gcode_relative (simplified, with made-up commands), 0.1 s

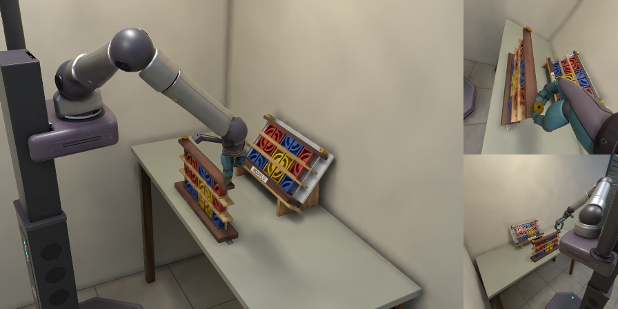R 413 -276 233, 0 0 -100, 59 80 0, 22, tips 15 28 124, 24 65 125, 7 65 125, -10 43 56, -22 42 51. Base. Camera -317 -1326 960, 51 73 -45, 83 -56 4

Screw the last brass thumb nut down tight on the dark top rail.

G91 G1 X-0.1 Y-0.2 Z-1.3 A0.0 B0.0 C-0.3 S6.5
